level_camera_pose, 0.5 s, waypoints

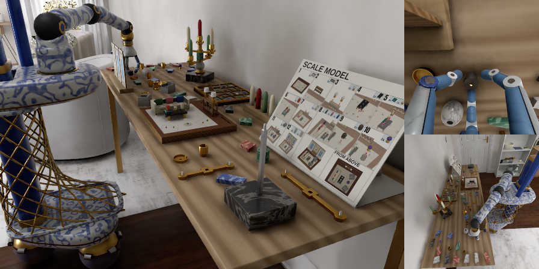R -433 445 1964, 0 100 0, 14 0 99, 41, tips 0 -28 147, 25 14 147, -25 14 147. Base. Camera 1231, 0 40 92, 100 0 0
R392611741500600500514500599041t500500500i500500500m500500500 B500500500

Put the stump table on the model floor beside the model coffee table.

R392611741500600500514500599026t500508500i494497500m505496500 B500501500
